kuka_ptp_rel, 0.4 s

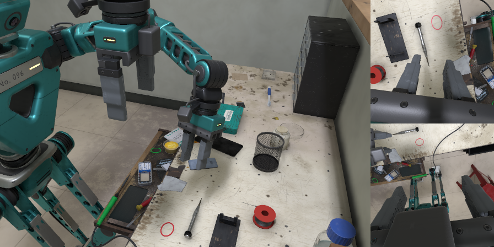R joints 141 17 -126 62 -41 101 -146, 492 -149 396, 0 0 -100, 0 -100 0, 94. L joints 107 5 -116 52 -46 75 -76, 561 -5 164, -7 -28 -96, -91 41 -6, 38. Torso joints 126. Camera 700 -532 627, -25 80 -55, 95 31 2

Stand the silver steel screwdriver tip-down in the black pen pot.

L: PTP_REL {A1 -7.47, A2 -9.94, A3 -0.79, A4 -11.88, A5 0.87, A6 -5.77, A7 13.93}
